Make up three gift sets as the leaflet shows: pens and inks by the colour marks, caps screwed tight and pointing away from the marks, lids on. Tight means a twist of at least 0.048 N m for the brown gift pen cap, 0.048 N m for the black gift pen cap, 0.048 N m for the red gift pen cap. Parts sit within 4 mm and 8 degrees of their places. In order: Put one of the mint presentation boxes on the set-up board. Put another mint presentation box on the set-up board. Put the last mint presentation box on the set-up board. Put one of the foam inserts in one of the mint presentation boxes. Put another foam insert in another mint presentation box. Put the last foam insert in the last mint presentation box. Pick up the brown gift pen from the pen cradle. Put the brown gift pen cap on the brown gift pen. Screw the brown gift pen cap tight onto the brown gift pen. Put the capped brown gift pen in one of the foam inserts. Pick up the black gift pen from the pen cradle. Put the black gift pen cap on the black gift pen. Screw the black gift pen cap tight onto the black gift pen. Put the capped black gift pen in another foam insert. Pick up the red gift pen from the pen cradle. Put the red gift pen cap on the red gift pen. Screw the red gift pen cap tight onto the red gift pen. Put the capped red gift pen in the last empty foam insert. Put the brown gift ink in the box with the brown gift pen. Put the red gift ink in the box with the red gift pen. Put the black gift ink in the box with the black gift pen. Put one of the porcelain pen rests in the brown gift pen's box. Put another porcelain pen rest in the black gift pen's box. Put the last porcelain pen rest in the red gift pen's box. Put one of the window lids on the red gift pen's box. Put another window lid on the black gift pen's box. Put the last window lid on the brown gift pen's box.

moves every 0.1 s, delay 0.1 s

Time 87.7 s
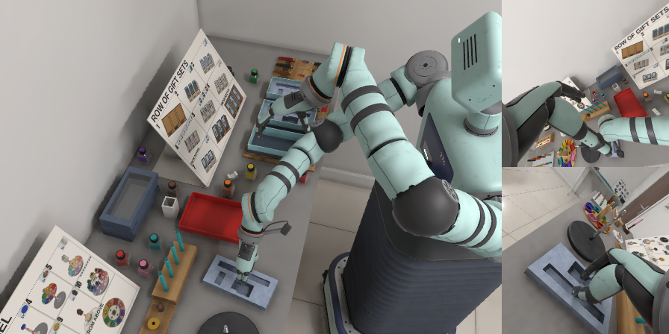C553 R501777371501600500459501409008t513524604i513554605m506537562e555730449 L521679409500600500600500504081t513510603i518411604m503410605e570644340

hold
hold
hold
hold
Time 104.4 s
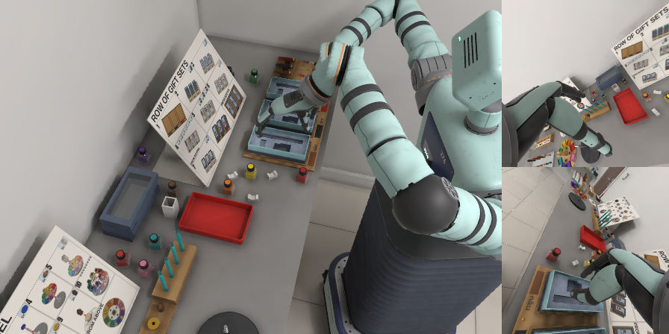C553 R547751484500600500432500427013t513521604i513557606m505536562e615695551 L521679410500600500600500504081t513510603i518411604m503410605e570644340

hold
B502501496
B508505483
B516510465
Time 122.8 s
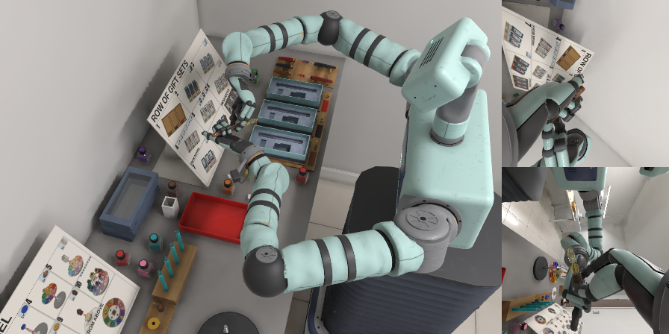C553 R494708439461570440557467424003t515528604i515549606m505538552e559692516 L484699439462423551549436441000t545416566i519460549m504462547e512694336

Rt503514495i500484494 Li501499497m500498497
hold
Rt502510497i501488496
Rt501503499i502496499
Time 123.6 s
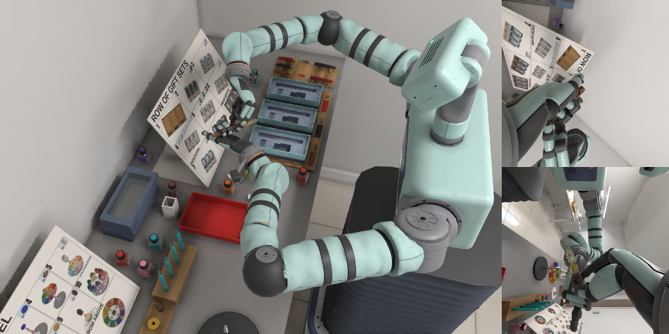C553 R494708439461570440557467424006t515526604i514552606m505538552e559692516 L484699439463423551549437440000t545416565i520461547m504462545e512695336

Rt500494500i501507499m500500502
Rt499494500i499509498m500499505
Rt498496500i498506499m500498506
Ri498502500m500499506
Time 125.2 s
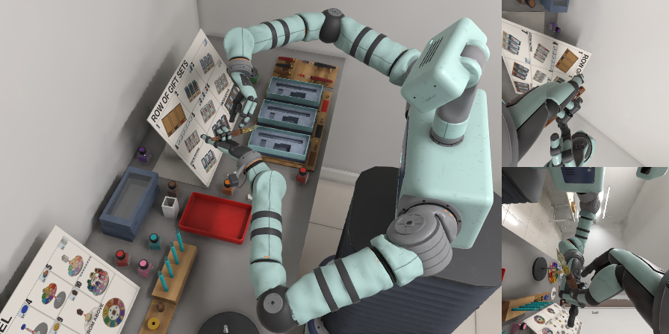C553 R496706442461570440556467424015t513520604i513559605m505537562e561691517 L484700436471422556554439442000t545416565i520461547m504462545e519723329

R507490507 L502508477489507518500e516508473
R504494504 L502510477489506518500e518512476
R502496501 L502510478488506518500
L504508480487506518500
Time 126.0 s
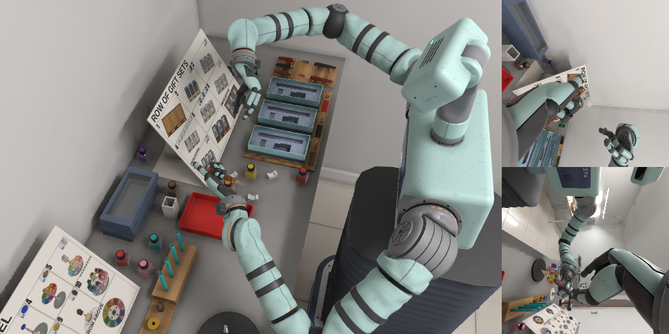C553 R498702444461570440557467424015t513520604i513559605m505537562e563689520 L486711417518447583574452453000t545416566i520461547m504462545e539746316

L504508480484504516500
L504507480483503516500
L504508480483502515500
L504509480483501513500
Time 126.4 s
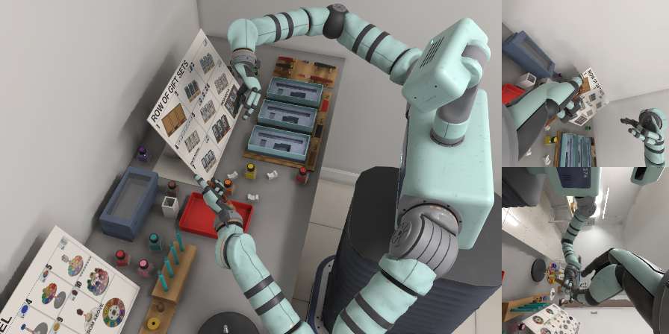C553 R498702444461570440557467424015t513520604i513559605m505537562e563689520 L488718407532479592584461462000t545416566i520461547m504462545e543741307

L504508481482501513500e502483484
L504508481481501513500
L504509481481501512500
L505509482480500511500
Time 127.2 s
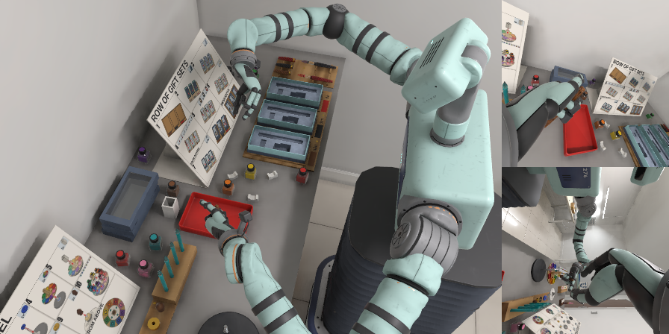C553 R498702444461570440557467424015t513520604i513559605m505537562e563689520 L490728391529541587595475480000t545416565i520461547m504462545e546723293

L505510484479498508500
L505510483479497508500
L505510483479497507500e500483497
L505510484478497506500
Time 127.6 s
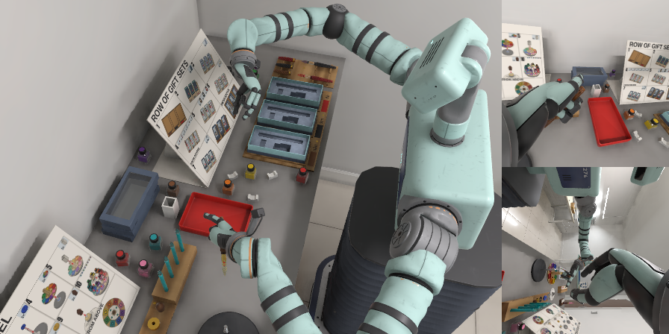C553 R498702444461570440557467424015t513520604i513559605m505537562e563689520 L492735382519569570598482491000t545416565i520461547m504462545e548711288

L505511485478496505500
L505512485478496505500
L505512485478495505500
L505512485479495504500
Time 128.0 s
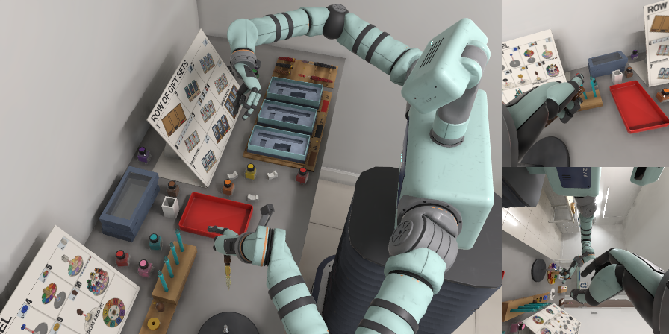C553 R498702444461570440557467424015t513520604i513559605m505537562e563690520 L493741374509589545599489502000t545416566i520461547m504462545e547705288

L505513485478495502500
L504513485479494502500
L504512487480494502500
L504510490483496501500
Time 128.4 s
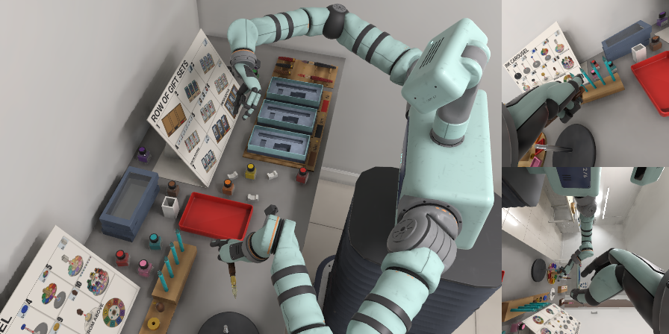C553 R498702444461570440557467424015t513520604i513559605m505537562e563690520 L494748367502599515599496513000t545416566i520461547m504462545e542704291

L503507493488497501500
L502504496493498501500
hold
hold
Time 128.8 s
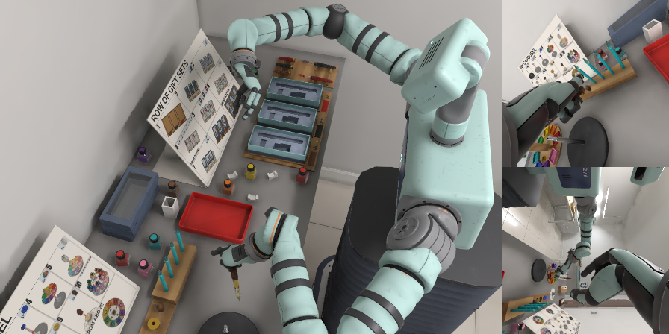C553 R498702444461570440557467424015t513520604i513559605m505537562e563690520 L494751363499600500598500517000t545416566i520461547m504462545e538706295

hold
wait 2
R502499502 L501499501
hold
hold
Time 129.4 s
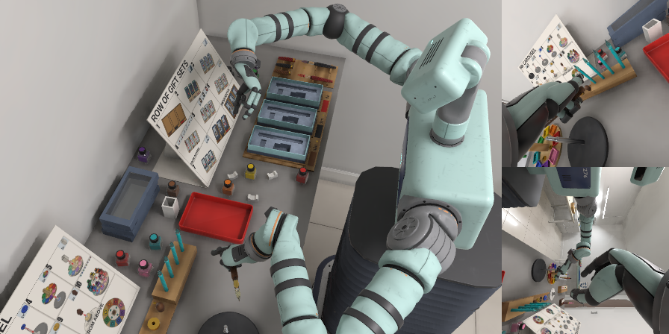C553 R498702445461570440557467424015t513520604i513559605m505537562e563690520 L494751363500600500598500517000t545416566i520461547m504462545e538706295

hold
R501499501500500501500
R498504504502499504500
R495512511505498508500
R491521519509497513500
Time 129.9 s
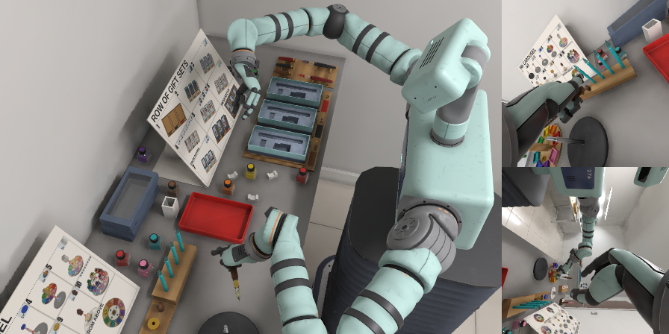C553 R497704446458569441559471424015t513520604i513559605m505537562e563690520 L494751363500600500598500517000t545416566i520461547m504462545e538706295

R488530527513496518500
R485537535517493522500e504499503
R486542544521489525500e505497504
R488545554526485526500
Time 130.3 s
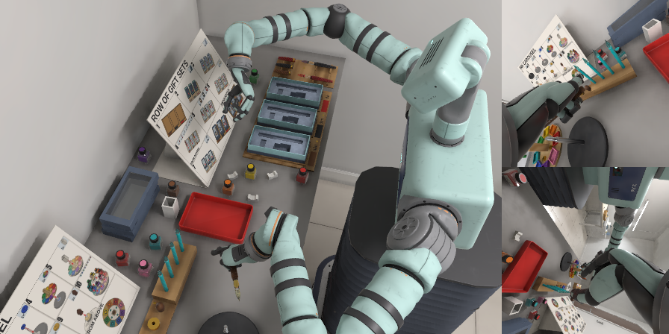C553 R490719460443567451569506428015t513520604i513559605m505537562e565690521 L494751364500600500598500517000t545416566i520461547m504462545e538706295

R491547563529480524500
R496548571532475521500
R504547578534470518500
R512543583534466513500
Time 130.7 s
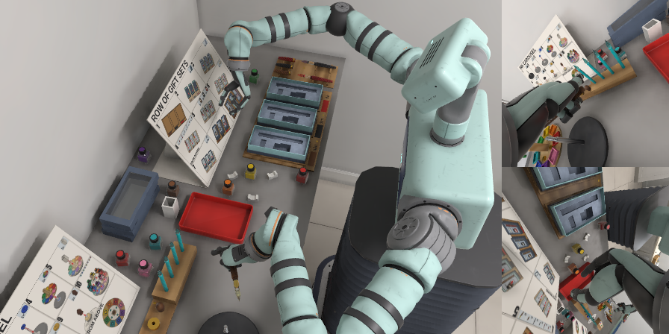C553 R487743493436565459576560477015t513520604i513559605m505537562e569690525 L494751364500600500598500517000t545416566i520461547m504462545e538706295

R520538586533463506500
R528532586532461498500e505502504
R535525585530461492500e506503505
R541518581527462486500e506502505
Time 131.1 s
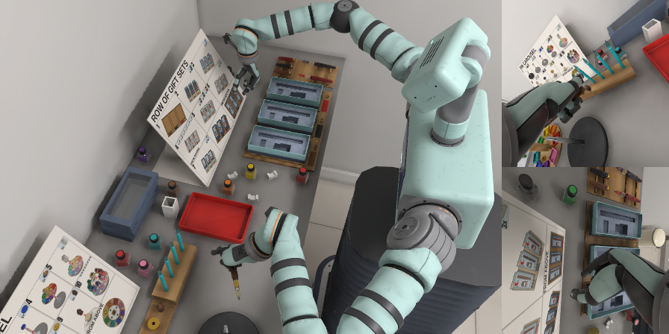C553 R500759531461583461568555549015t513520604i513559605m505537562e573691528 L494751364500600500598500517000t545416566i520461547m504462545e538706295

R544511576523465482500e506503505
R545504568519468479500e505501504
R544498560515473477500e504500502
R540494550511478478500e502502502
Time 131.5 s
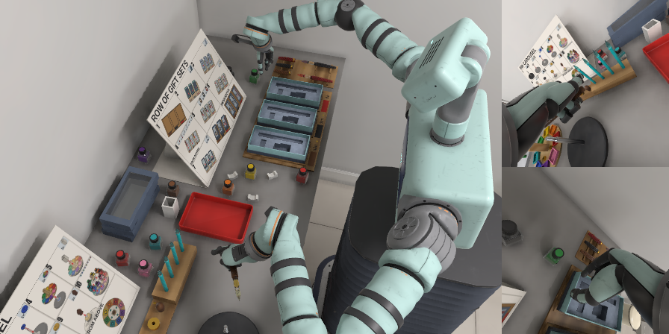C553 R518763559499597475547522585015t513520604i513559605m505537562e576691530 L494751364500600500598500517000t545416566i520461547m504462545e538706295

R534492540508483480500e502502501
R528492530507487483500e501502501
R519493520505491488500
R510495510502495493500
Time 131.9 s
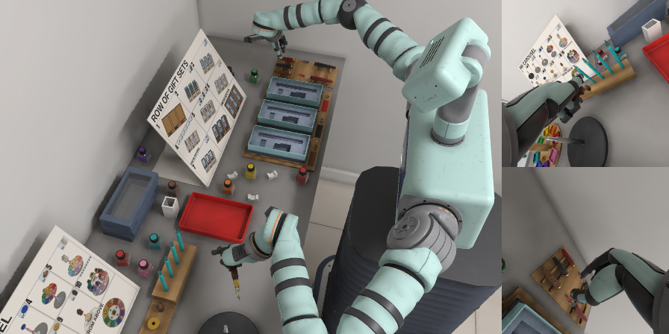C553 R533760576531594489528502596015t513520604i513559605m505537562e578691531 L494751364500600500598500517000t545416566i520461547m504462545e538707295

R505497503
hold
hold
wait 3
R500498498
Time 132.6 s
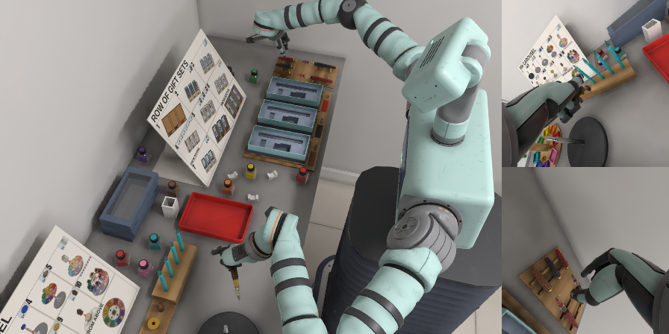C553 R534760578535593491526500597015t513520604i513559605m505537562e578691531 L494751364500600500598500517000t545416566i520461547m504462545e538706295

hold
R501498499
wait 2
R502506499i500499500
R502516499t500504499i500495499
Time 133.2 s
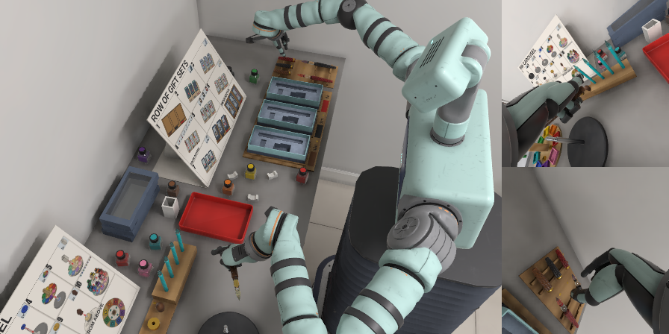C553 R534760577535593491526500597015t513520604i513559605m505537562e578691531 L494751364500600500598500517000t545416566i520461547m504462545e538706295

R501527500t500501500i500499500
R501534500501500501500t500504499i500495499
R501530499t500499501i500501501
R501520499
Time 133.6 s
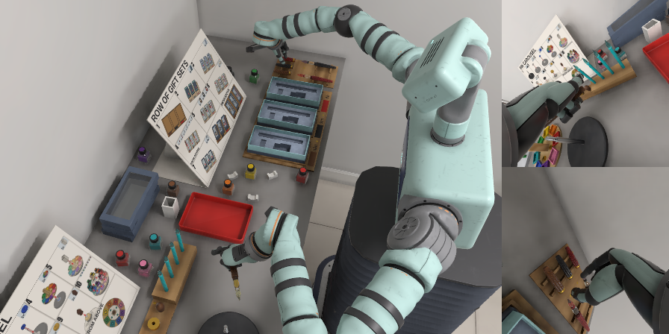C553 R534771577535593491526500597012t513522604i513556605m505537562e576698530 L494751364500600500598500517000t545416566i520461547m504462545e538706295

R501509500
R502501499
Ri499500499
hold
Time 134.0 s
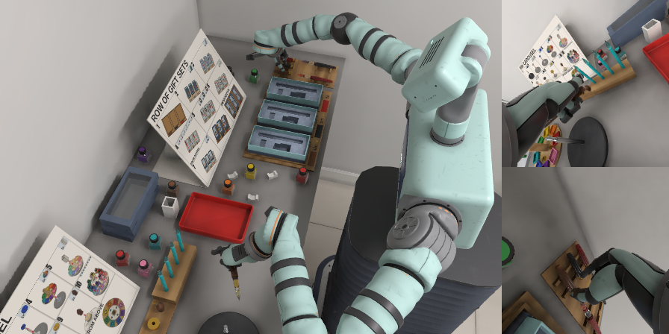C553 R534777577534593491526500597013t513521605i513558606m505537562e575702530 L494751364500600500598500517000t545416566i520461547m504462545e538706295

hold
R501502500
R501506500
R501509500
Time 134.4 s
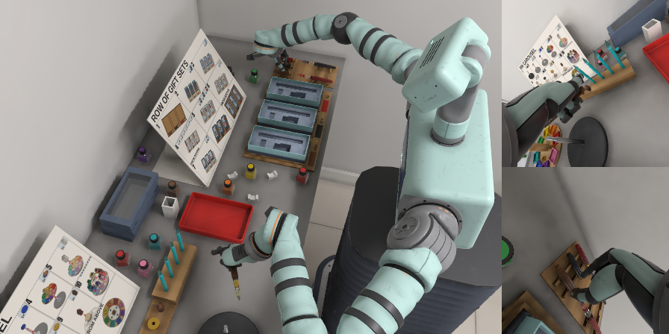C553 R534778577534593491526500597013t513521605i512557605m505537562e574703529 L494751364500600500598500517000t545416566i520461547m504462545e538706295

R501511499500500499500
R501509499
R501505499
R501502499
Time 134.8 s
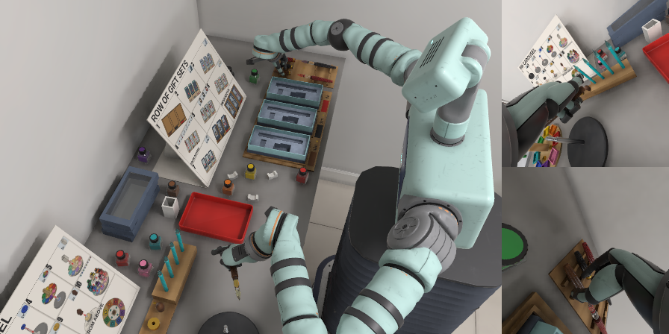C553 R534782578535593491526500597013t513521605i512557605m505537562e573707528 L494751364500600500598500517000t545416566i520461547m504462545e538706295

R501499499500500501500
hold
Rt500504500i500498501
Rt500506500i500496501
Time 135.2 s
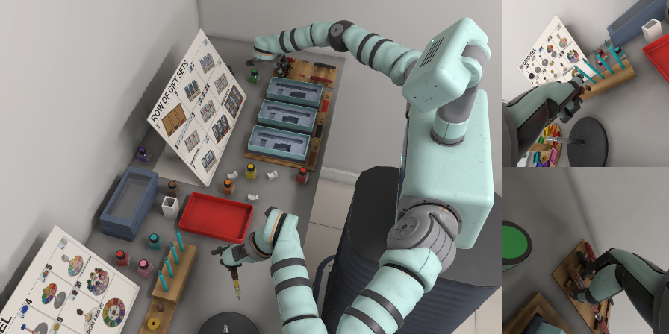C553 R534783578535593491526500597013t513521605i512557605m505537562e573708528 L494751364500600500598500517000t545416566i520461547m504462545e538706295

Ri500495500
Rt500506500i501492500
Rt500505500i501493500
Rt500502499i500497499
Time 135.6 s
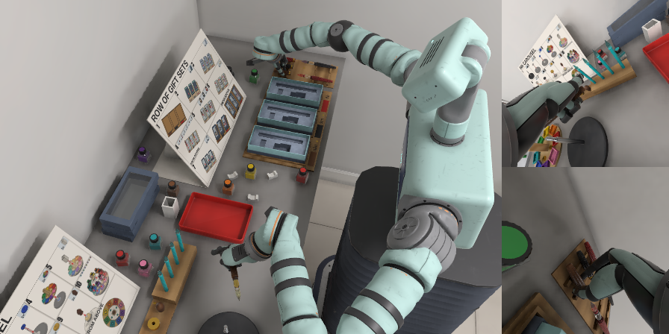C553 R534783578535593491526500597004t513527605i513552606m505537562e573707528 L494751364500600500598500517000t545416566i520461547m504462545e538706295

Rt500507497i501493497m500500499
Rt501511496i502489496m500500497
Rt501513496i502489496
Ri502488496m500500497
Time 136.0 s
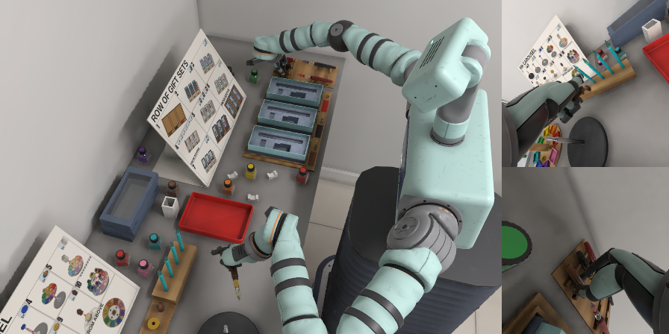C553 R534783578535593491526500597003t513528604i513550605m505537560e573708528 L494751364500600500598500517000t545416566i520461547m504462545e538706295

Rm500500497
hold
Rm500500497
hold
R502495499
R502491499t502512496m500500498
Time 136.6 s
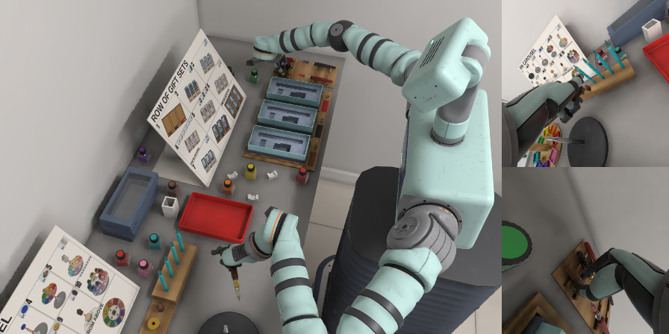C553 R534783578535593491526500597002t513528604i513550605m506537556e573708528 L494751364500600500598500517000t545416566i520461547m504462545e538706295

R502482499
R502473499
R502465498500501500500m500501498 L502498501499501500500
R501462494499502501500 L503498504497503500500
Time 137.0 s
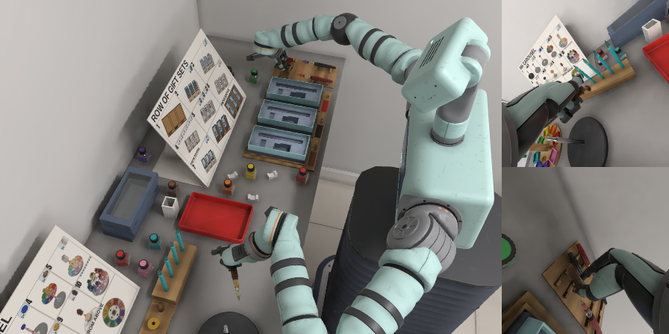C553 R534776577535593491526500597002t513529604i513550605m506537554e575701530 L494751364500600500598500517000t545416566i520461547m504462545e538706295

R501466487499505503500 L504498511492507500500
R502474479499508505500 L505498518487511501500
R502482472499510507500 L507499524483515502500
R503487468499511508500 L509499528479517502500
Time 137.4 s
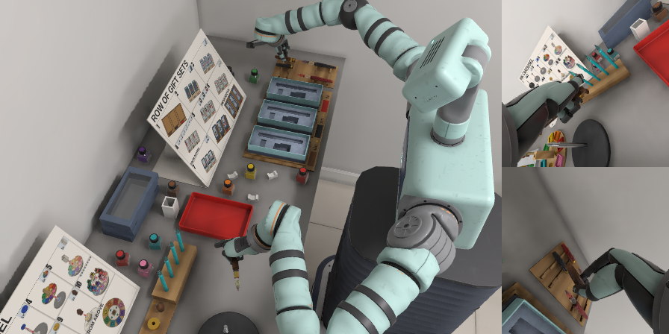C553 R534762570527595488534502594003t513529604i513550605m506538552e582688533 L496751369498599485600503504000t545416566i520461547m504462545e529710304

R503490466498512509500 L510499530478518502500
R502490465498512509500 L510499530478518501500
R503490464498512509500 L510499530478518501500e473484547
R503489464498513509500 L510499529478519502500e476472550
